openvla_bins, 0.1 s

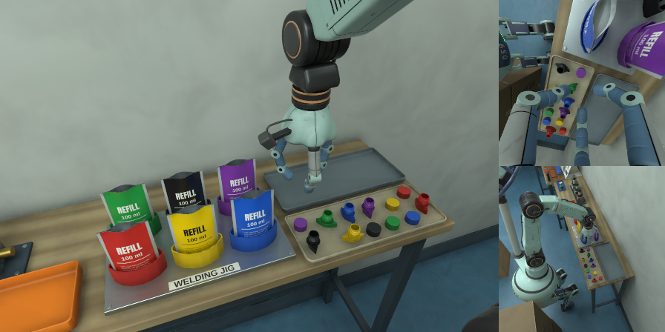R 103 19 604, 4 80 59, -12 -59 80, 40, tips 0 -28 146, 25 14 147, -24 14 147. Camera 523, -4 -79 -61

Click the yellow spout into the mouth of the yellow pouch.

144 137 127 129 133 131 72 128 128 128 128 128 128 128 128 128
